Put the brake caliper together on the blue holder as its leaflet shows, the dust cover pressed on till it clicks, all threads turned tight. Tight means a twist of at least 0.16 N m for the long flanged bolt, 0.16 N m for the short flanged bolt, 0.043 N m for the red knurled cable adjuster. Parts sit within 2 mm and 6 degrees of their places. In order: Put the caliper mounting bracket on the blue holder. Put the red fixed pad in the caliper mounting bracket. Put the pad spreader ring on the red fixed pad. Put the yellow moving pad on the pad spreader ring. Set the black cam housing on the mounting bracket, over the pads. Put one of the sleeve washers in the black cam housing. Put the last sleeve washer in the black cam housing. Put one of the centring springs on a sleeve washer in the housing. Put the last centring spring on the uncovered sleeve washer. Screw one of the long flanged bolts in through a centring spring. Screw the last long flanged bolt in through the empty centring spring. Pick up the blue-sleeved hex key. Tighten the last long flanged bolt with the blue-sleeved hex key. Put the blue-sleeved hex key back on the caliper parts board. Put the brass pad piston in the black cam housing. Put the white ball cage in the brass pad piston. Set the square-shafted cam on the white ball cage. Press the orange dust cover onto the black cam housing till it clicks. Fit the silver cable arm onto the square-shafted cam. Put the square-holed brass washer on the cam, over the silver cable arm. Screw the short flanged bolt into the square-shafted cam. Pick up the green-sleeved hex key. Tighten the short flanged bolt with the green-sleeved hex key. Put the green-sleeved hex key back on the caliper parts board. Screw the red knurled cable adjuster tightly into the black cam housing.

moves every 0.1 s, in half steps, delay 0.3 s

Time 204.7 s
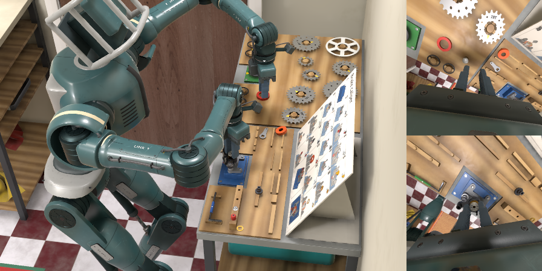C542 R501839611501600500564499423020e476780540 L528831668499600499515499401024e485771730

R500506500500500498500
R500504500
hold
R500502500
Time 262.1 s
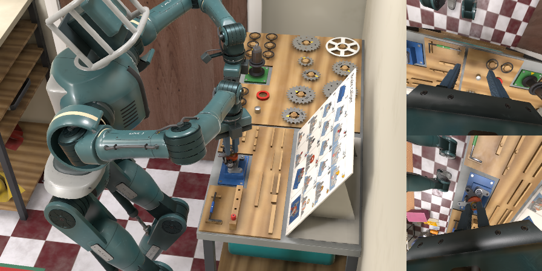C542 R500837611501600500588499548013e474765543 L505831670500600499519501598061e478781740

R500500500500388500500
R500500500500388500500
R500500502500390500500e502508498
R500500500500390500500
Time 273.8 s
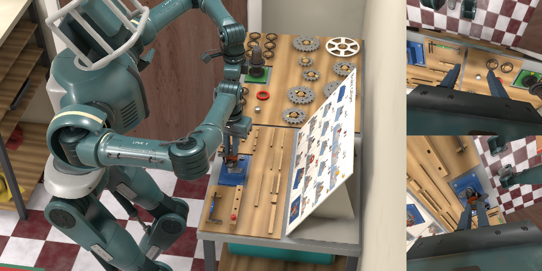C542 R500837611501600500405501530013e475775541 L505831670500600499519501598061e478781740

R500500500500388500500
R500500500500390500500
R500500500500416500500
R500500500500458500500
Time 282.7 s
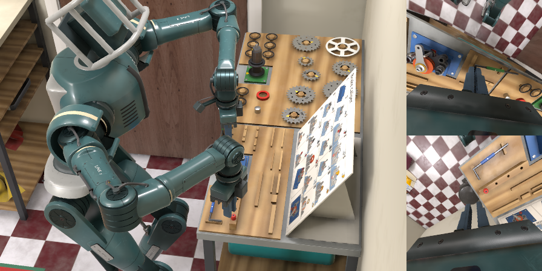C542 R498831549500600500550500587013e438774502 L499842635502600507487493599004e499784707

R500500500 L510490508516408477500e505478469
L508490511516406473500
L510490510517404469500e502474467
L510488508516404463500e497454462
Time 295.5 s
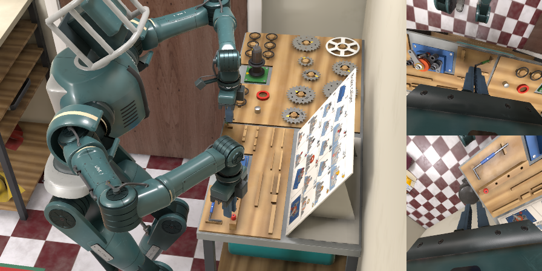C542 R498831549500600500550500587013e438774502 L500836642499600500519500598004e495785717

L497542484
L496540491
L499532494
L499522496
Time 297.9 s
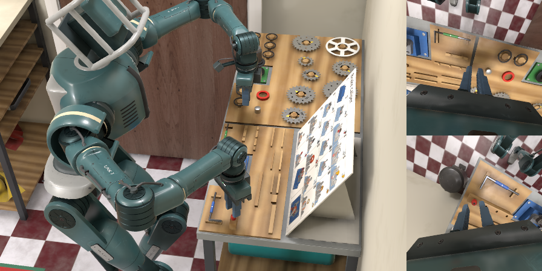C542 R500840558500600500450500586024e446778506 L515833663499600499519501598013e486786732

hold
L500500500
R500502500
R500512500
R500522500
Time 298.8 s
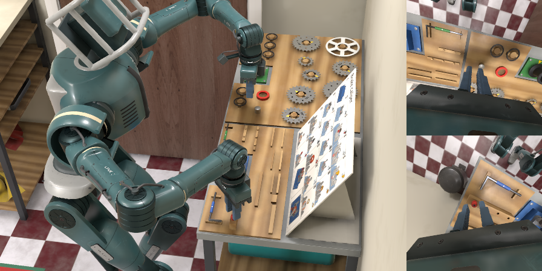C542 R500843558500600500450500587024e446779506 L517831668499600500519500598013e484785734

hold
hold
hold
hold
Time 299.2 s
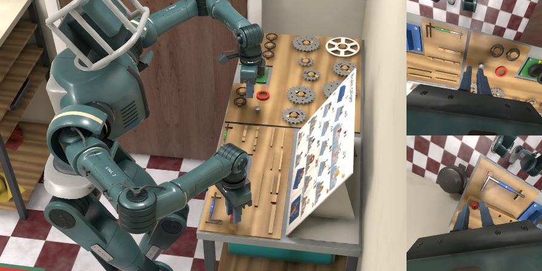C542 R500846558500600500450500587020e447780506 L517831668499600500519500598013e484785734

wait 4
R500496500
R500490500e500488502
R500480500
R500470502
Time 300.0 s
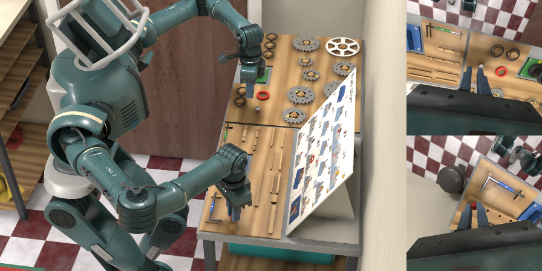C542 R500846558500600500450500587013e447780506 L517831668499600500519500598013e484785734

R499452504500494500500
R500436510500484500500
R499440527500456500500
R498456545500428500500
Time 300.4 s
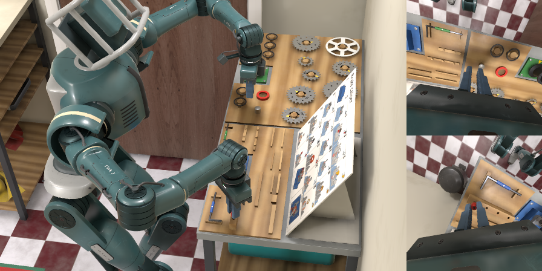C542 R500842558500600500450500587013e446777506 L517831668499600500519500598013e484785734

R497478551500416500500
R497494553500416500500e528492521
R497500553500414502500e531494525
R497500553502414502500e529498523
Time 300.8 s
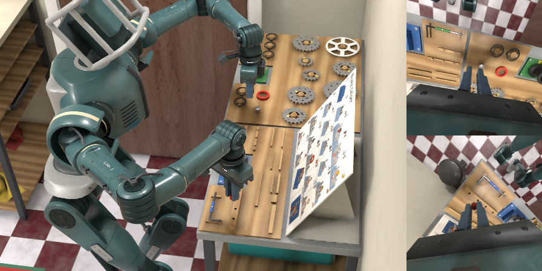C542 R500829564501600499425501566013e448773508 L517831668499600500519500598013e484785734

R495500552502414500500
R495500552500414500500
R497500553500414500500
R497500553502414500500
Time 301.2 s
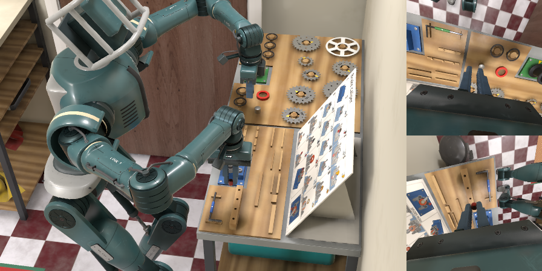C542 R499829575500600500400500506013e455772514 L517831668499600500519500598013e484785734

R497500551502414500500
R495502552500414500500e528500534
R497500553500414500500e529498539
R497500553500414500500e530502541
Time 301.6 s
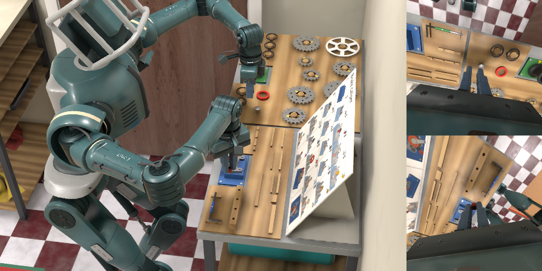C542 R498829587501600500418500443013e462773520 L517831668499600500519500598013e484785734

R497500551500414500500e527506540
R497500551502414500500e525506540
R495500552502414500500
R495500552500414500500
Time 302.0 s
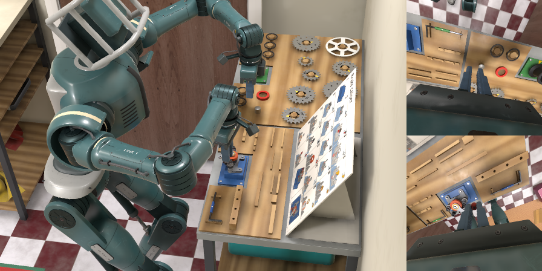C542 R497829598500600499470500405013e469774529 L517831668499600500519500598013e484785734

R497500553500414500500
R497504551500418500500
R496522537500436500500
R498534523500460500500
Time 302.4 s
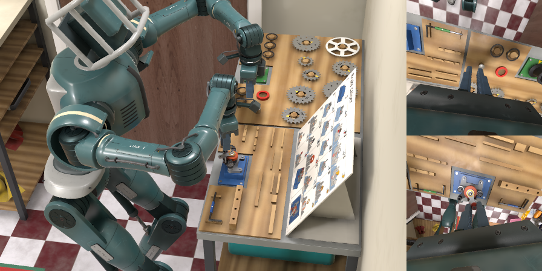C542 R496829610500600500535500406013e474775538 L517831667499600500519500598013e484785734

R498524513502480500500
R499508504
hold
hold
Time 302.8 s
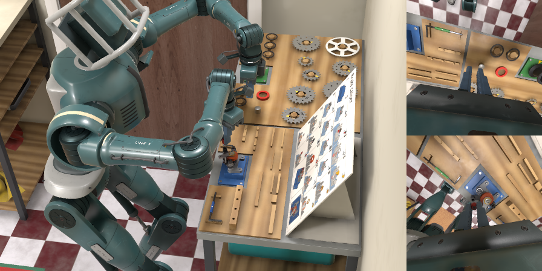C542 R495833618500600499575499434013e478779545 L517831668499600500519500598013e484785734

R502504500
R502508500
R500508500
R500508500
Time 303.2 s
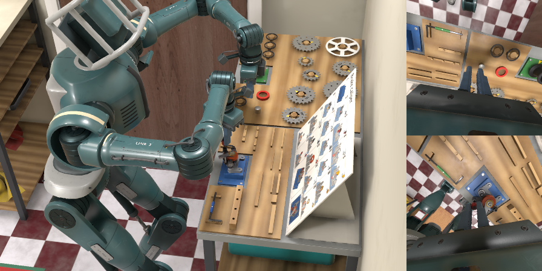C542 R495834619500600500577500436013e478779545 L517831668499600500519500598013e484785734

R500506500
R500506500
R500506500
R500506500
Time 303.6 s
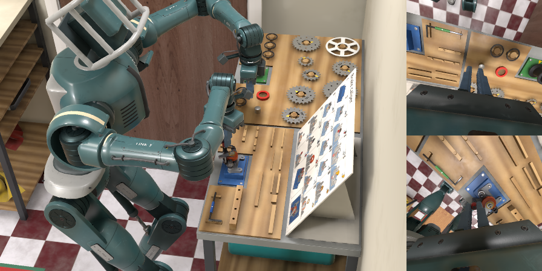C542 R496836619500600500577500436013e478780545 L517831668499600500519500598013e484785734

hold
hold
hold
R500498500
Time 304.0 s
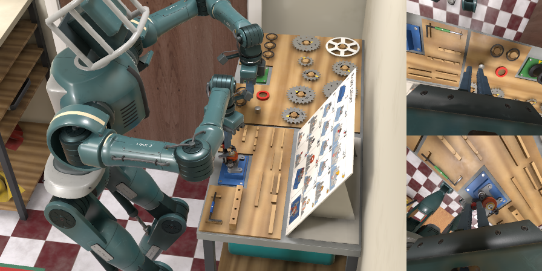C542 R496837619500600500577500436013e478781545 L517831668499600500519500598013e484785734

R500502500
R500506500500506500500
R500506500500546500500
R500506500500588500500e501492504
R500506500500606500500
R500506500500610500500
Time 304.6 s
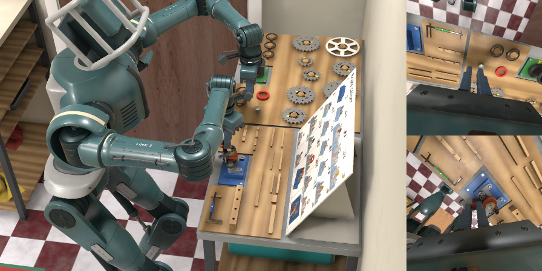C542 R495837619501600500572500431013e478781545 L517831668500600500519500598013e484785734

R500504500500612502500
R500504500500612502500
R500506500500610500500e498488498
R500506500500610500500
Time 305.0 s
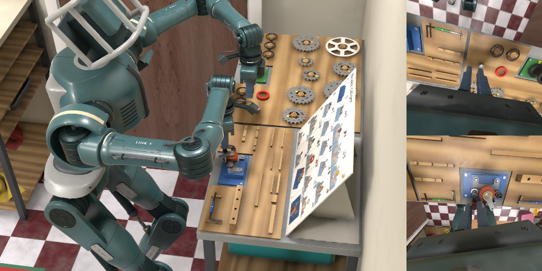C542 R495837619501600500501500400013e478779546 L517831668499600500519500598013e484785735

R500504500500610500500
R500504500500612500500
R500504500500612500500
R500504500500610500500
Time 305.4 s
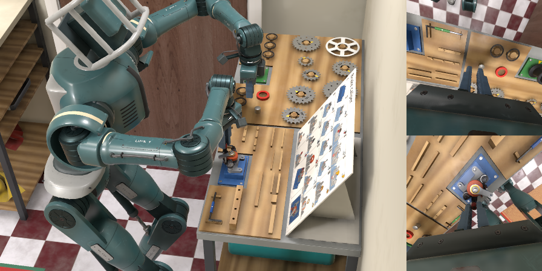C542 R495837619501600500427501432013e478777546 L517831668500600500519500598013e484785735

R500504500500610500500
R500504500500612500500e498486502
R500504500502612500500
R500504500500610500500
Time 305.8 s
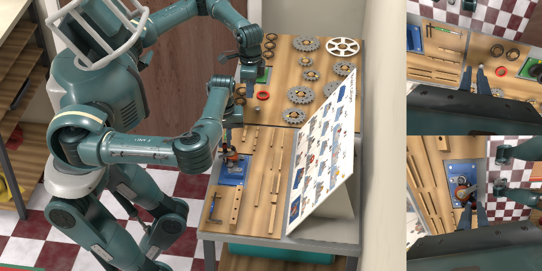C542 R495837619501600500400501509013e478776546 L517831668500600500519500598013e484785734

R500504500500610502500
R500504502500610500500
R500504502500612500500
R502504500502612500500e496482501
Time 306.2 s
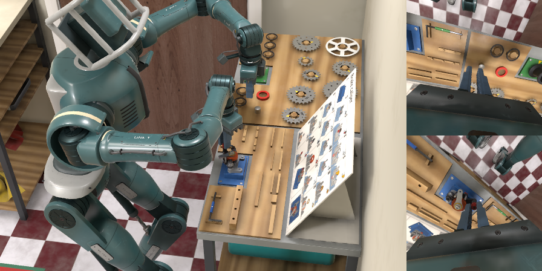C542 R495837619501600500440501580013e477773546 L517831668499600500519500598013e484785734

R502504500502610500500
R502504502500610500500
R502504502500612500500
R502504500502612500500
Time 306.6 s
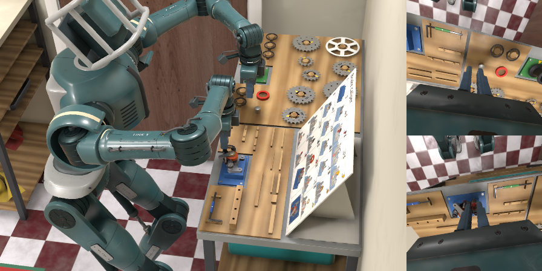C542 R495837619501600500519500598013e477770547 L517831668499600500519500598013e484785734

R502504500502610500500
R502504502500602500500
R502502502500564500500
R502500502502524500500
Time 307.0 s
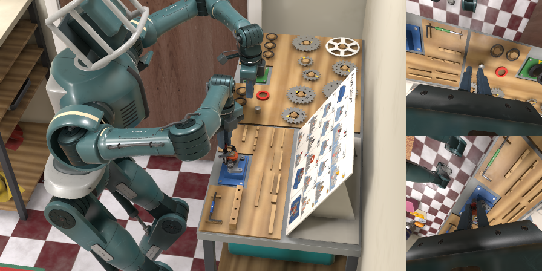C542 R495837619501600500586499551013e476767548 L517831668499600500519500598013e484785734

hold
hold
R502500502500500500510
R502500502500500500506
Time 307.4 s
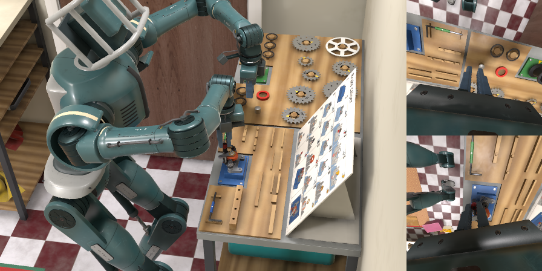C542 R495837619501600500599500515013e476765549 L517831668499600500519500598013e484785734

R500500500
hold
R500500500500492500500
R500500500500454500500
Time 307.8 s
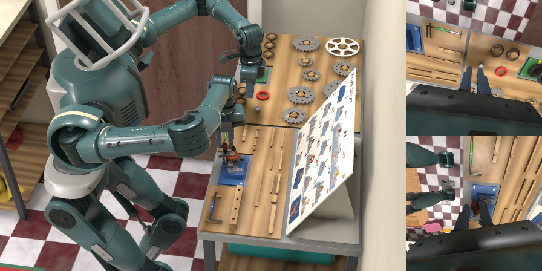C542 R496837619500600499599500515019e476765549 L517831668499600500519500598013e484785734

R498500498500414500500
R498500498500396500500e501510494
R500500500500392500500
R500500500500390500500
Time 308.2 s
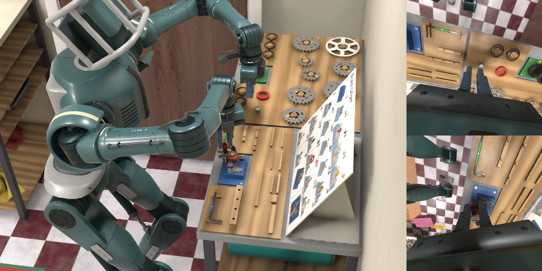C542 R496837619500600500592500538019e476766548 L517831668499600500519500598013e484785734

R500500500500390500500
R500500500500392500500
R500500500500392500500
R500500500502392500500
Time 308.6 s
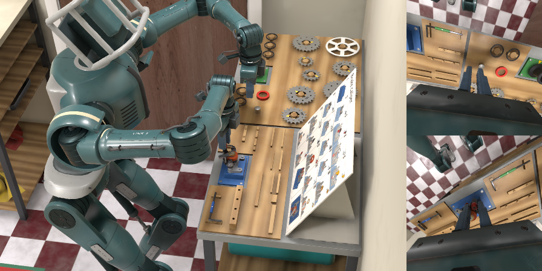C542 R495837619500600500534500594019e476769547 L517831668499600500519500598013e484785734

R500502500500392500500
R500502500500392498500e502508500
R500500500500392500500
R498500500500392500500
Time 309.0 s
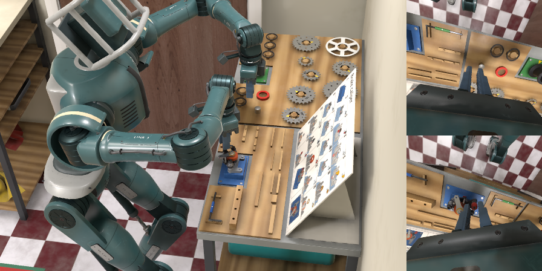C542 R495837619500600500454500589019e477772546 L517831668499600500519500598013e484785734

R500500500500390500500
R500500500500390500500
R500500500500392500500
R500500500500392500500
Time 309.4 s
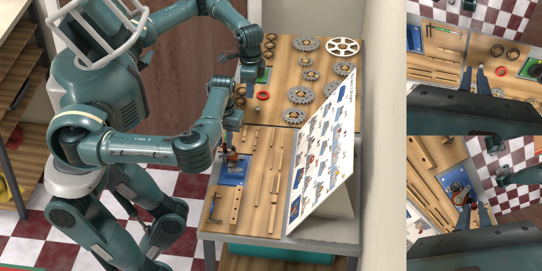C542 R495837619501600500403501526019e477775546 L517831667499600500519500598013e484785734

R500500500500392500500
R500502500500392500500e500504500
R500502500500392500500
R500500500500392500500
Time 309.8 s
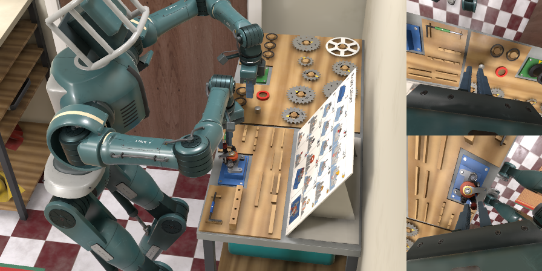C542 R495837619501600500416501446019e478777546 L517831668499600500519500598013e484785734

R500500500500398500500
R500500498500436500500
hold
hold
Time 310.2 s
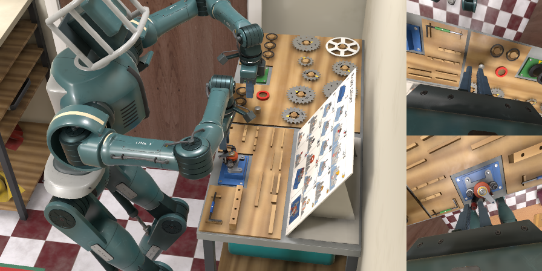C542 R495837619501600500482500402019e478779545 L517831668499600500519500598013e484785734

R500500502500500500500
hold
hold
hold
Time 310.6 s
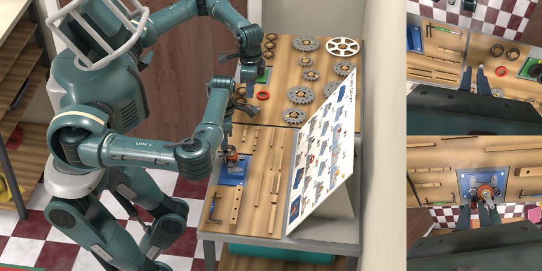C542 R495837619501600500500500400019e478780545 L517831668499600500519500598013e484785734

R502498502500500500488
hold
hold
R500500500
R500500500500508500500
